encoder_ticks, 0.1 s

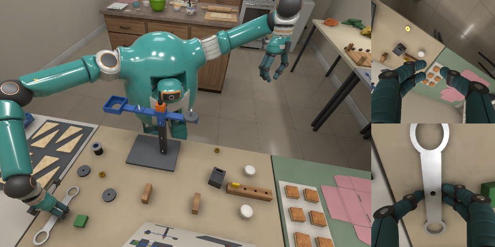R joints 63 88 -87 80 104 -57 -53, 400 -557 17, 1 0 -100, 57 82 1, 32, tips 0 -26 145, 12 24 146, -12 24 147. L joints 119 102 -74 116 116 -103 -46, 338 348 423, 20 0 -98, 0 100 1, 23, tips 0 20 145, 12 -20 147, -12 -20 146. Torso joints 486. Base. Camera 796 -199 805, -63 27 -73, 35 93 4
2762,3052,1062,2961,3228,1398,1445,32,0,-26,145,12,24,146,-12,24,147,3401,3205,1211,3369,3372,875,1525,23,0,20,145,12,-20,147,-12,-20,146,486,0,0,2048

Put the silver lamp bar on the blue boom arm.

2761,3050,1061,2959,3228,1398,1444,24,0,-22,145,12,19,146,-12,19,147,3402,3204,1211,3368,3372,875,1526,23,0,20,145,12,-20,147,-12,-20,146,486,0,0,2048
